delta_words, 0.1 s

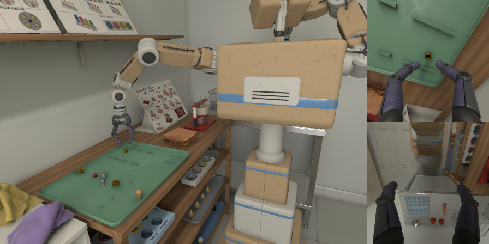R 487 189 1187, 0 100 0, -88 0 47, 126, tips 0 -74 146, 0 74 147. L -320 453 1057, 0 100 0, -100 0 9, 32, tips 0 24 146, 0 -24 147. Base. Camera 518, -2 33 94, 100 5 0

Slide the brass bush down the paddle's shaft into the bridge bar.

R right 0i500500500 L down 7 open 1t500500499i500500500 B500500500
